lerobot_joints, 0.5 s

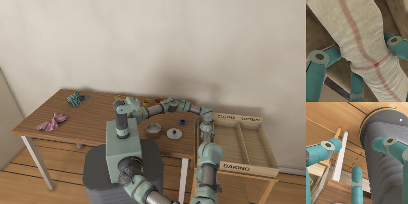R joints 125 60 -96 120 -108 128 38, 365 -291 1041, -1 0 -100, -94 35 1, 49, tips 0 -32 146, 28 16 147, -28 16 146. L joints 89 26 -110 49 -103 88 -30, 647 281 769, 0 0 -100, 90 -43 0, 26, tips 0 43 146, 8 -7 146, -8 -4 146. Torso joints 267. Base. Camera 59 -778 1880, 14 82 -55, 98 -18 -2
{"right_j1.pos": 124.7, "right_j2.pos": 59.9, "right_j3.pos": -95.7, "right_j4.pos": 120.4, "right_j5.pos": -107.6, "right_j6.pos": 127.6, "right_j7.pos": 37.9, "right_grip.pos": 35, "right_thumb_x.pos": 0.0, "right_thumb_y.pos": -32.4, "right_thumb_z.pos": 146.4, "right_index_x.pos": 28.4, "right_index_y.pos": 16.3, "right_index_z.pos": 146.7, "right_middle_x.pos": -28.3, "right_middle_y.pos": 16.1, "right_middle_z.pos": 146.1, "left_j1.pos": 89.2, "left_j2.pos": 26.2, "left_j3.pos": -109.7, "left_j4.pos": 49.3, "left_j5.pos": -103.1, "left_j6.pos": 88.0, "left_j7.pos": -30.1, "left_grip.pos": 18, "left_thumb_x.pos": 0.0, "left_thumb_y.pos": 43.4, "left_thumb_z.pos": 145.7, "left_index_x.pos": 8.1, "left_index_y.pos": -6.7, "left_index_z.pos": 146.0, "left_middle_x.pos": -7.9, "left_middle_y.pos": -4.4, "left_middle_z.pos": 146.0, "t1.pos": 266.7, "forward.pos": 0.0, "left.pos": 0.0, "turn_left.pos": 0.0}

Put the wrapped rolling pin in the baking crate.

{"right_j1.pos": 124.7, "right_j2.pos": 59.9, "right_j3.pos": -95.7, "right_j4.pos": 120.5, "right_j5.pos": -107.6, "right_j6.pos": 127.6, "right_j7.pos": 38.0, "right_grip.pos": 35, "right_thumb_x.pos": 0.0, "right_thumb_y.pos": -32.3, "right_thumb_z.pos": 146.4, "right_index_x.pos": 28.5, "right_index_y.pos": 16.2, "right_index_z.pos": 146.6, "right_middle_x.pos": -28.3, "right_middle_y.pos": 16.2, "right_middle_z.pos": 146.1, "left_j1.pos": 87.4, "left_j2.pos": 25.3, "left_j3.pos": -109.4, "left_j4.pos": 47.4, "left_j5.pos": -102.9, "left_j6.pos": 86.6, "left_j7.pos": -30.4, "left_grip.pos": 19, "left_thumb_x.pos": 0.0, "left_thumb_y.pos": 19.5, "left_thumb_z.pos": 139.0, "left_index_x.pos": -18.7, "left_index_y.pos": 10.3, "left_index_z.pos": 124.4, "left_middle_x.pos": 20.1, "left_middle_y.pos": 11.0, "left_middle_z.pos": 123.6, "t1.pos": 266.7, "forward.pos": -0.1, "left.pos": 0.1, "turn_left.pos": 0.0}
